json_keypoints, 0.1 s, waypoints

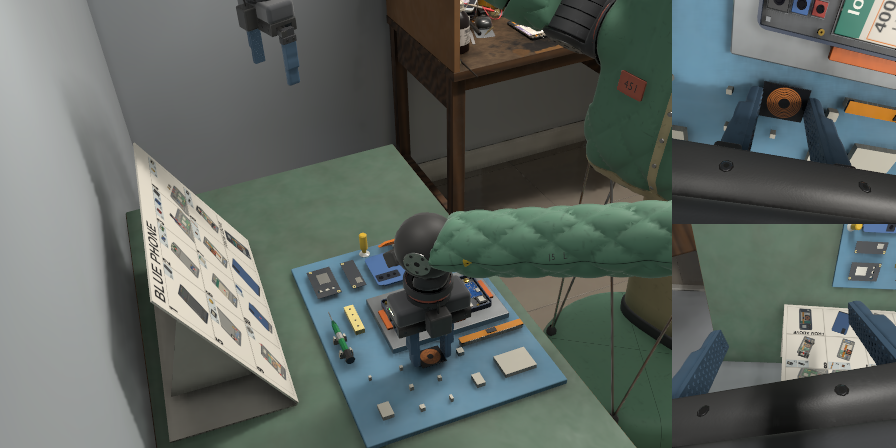R 782 -300 343, 0 0 -100, 0 100 0, 110. L 812 138 29, 0 0 -100, -96 28 0, 39. Camera 1265 716 829, -39 -70 -60, -83 55 -10
{"right": {"points": [781.8, -299.9, 462.8, 781.5, -365.0, 342.8, 781.6, -235.0, 342.8]}, "left": {"points": [812.2, 138.3, 148.6, 783.5, 146.1, 28.7, 840.0, 129.9, 28.5]}}

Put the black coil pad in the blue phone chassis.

{"right": {"points": [781.3, -299.8, 463.5, 781.2, -365.0, 343.6, 781.2, -235.0, 343.4]}, "left": {"points": [811.8, 138.6, 163.6, 788.3, 144.7, 43.6, 835.2, 131.3, 43.6]}}
